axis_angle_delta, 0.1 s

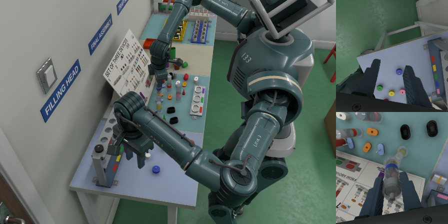R 451 -116 201, 8 -27 -96, -41 87 -28, 25. L 421 400 308, 0 0 -100, 86 -51 0, 37. Base. Camera 244 899 991, 12 -72 -69, -99 -16 0

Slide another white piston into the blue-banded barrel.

right position: -0.3 1.2 1.5; rotation: -0.93 -0.37 0.00 4.6; gripper: 1.5
left position: 0.3 -3.3 -3.2; rotation: 0.00 0.00 -1.00 0.5
base: 0.0 0.0 0.0
